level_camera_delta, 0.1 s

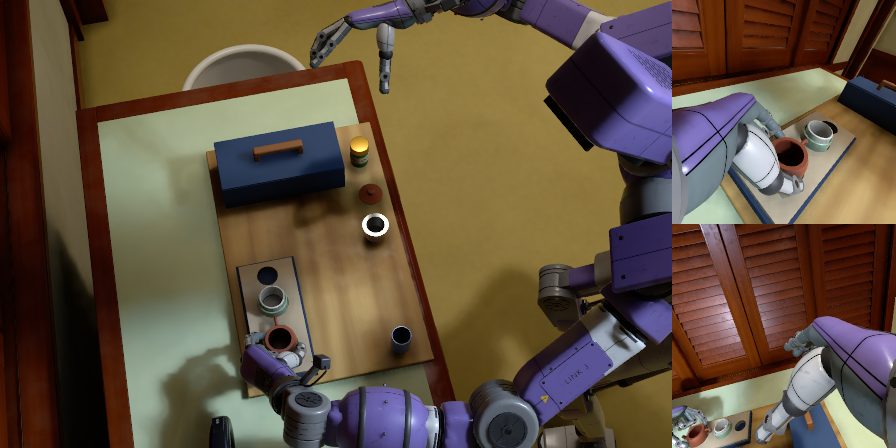R 1 1309 1000, -36 64 -68, -93 -23 28, 96, tips 15 -12 123, 21 106 124, 4 106 125, -13 107 122. L -121 1583 653, 22 70 68, 95 0 -31, 36, tips 15 -12 125, 15 -82 126, 6 -45 63, -10 -42 56. Base. Camera 2438, -1 87 48, 100 2 0

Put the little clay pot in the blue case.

R500500500 L500494500500500500504t500504500i500496500m500500502r500500502
